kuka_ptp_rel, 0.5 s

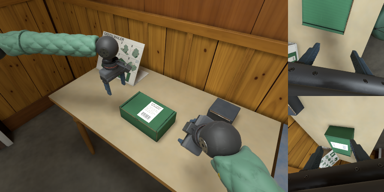R joints 122 67 -111 121 -80 52 -40, 717 -258 199, 44 47 -76, -88 6 -47, 70. L joints 114 40 -102 103 107 -87 -32, 760 131 185, 3 -2 -100, -100 7 -3, 80. Torso joints 460. Base. Camera 361 -347 697, 57 45 -69, 60 -80 -2

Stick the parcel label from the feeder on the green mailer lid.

R: PTP_REL {A1 0.01, A2 0.02, A3 0.05, A4 -0.15, A5 0.21, A6 0.07, A7 -0.19}
L: PTP_REL {A1 1.26, A2 3.46, A3 0.18, A4 0.76, A5 0.50, A6 -1.81, A7 -2.41}
SET_torso({t1 -1.5})
